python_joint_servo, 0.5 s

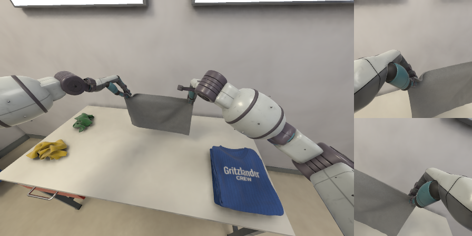R joints 77 31 -57 118 24 -85 69, 734 15 1171, 33 21 -92, 94 -2 34, 0, tips 21 49 154, 31 63 155, 3 60 154. L joints 86 80 -70 108 83 -28 33, 734 383 1173, 30 -47 -83, -94 1 -35, 0, tips 19 -49 153, 30 -64 155, 4 -62 155. Torso joints 524. Base. Head 8 40. Camera 166 12 1509, 76 11 -64, 14 -99 0
right.servo_j([1.352, 0.535, -0.986, 2.052, 0.418, -1.489, 1.203])
right.gripper.move(0.000)
right.move_thumb(0.021, 0.049, 0.154)
right.move_index(0.031, 0.063, 0.155)
right.move_middle(0.003, 0.060, 0.154)
left.servo_j([1.497, 1.393, -1.226, 1.877, 1.454, -0.484, 0.574])
left.gripper.move(0.000)
left.move_thumb(0.019, -0.049, 0.153)
left.move_index(0.030, -0.064, 0.155)
left.move_middle(0.004, -0.062, 0.155)
torso.move(0.524)
base.move(0.000, 0.000, 0.000)
head.move(0.138, 0.698)

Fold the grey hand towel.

right.servo_j([1.343, 0.536, -0.990, 2.051, 0.409, -1.482, 1.203])
right.move_thumb(0.026, 0.088, 0.136)
right.move_index(0.028, 0.037, 0.143)
right.move_middle(0.007, 0.048, 0.148)
left.servo_j([1.483, 1.391, -1.231, 1.875, 1.444, -0.468, 0.575])
left.move_thumb(0.026, -0.086, 0.136)
left.move_index(0.028, -0.036, 0.142)
left.move_middle(0.007, -0.050, 0.148)
